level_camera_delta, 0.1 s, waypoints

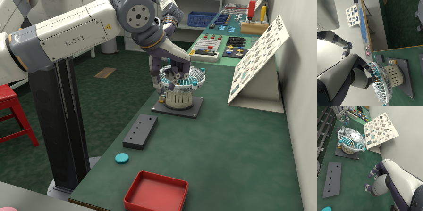R 19 268 586, 0 100 0, 75 0 66, 10, tips 15 29 124, 15 64 125, 7 43 74, -10 40 66, -21 39 60. L 36 307 930, 39 58 -72, 88 1 48, 2, tips 17 -34 125, 16 -58 126, 7 -43 67, -10 -41 60, -21 -40 55. Base. Camera 459, 0 48 88, 100 0 0

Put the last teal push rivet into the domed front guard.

R500500500500500500501t500500500i500500500m500500500r500501499l500500500 L496502499496503498499t501495499i501505498m500500500r500500500l501500499 B500500500
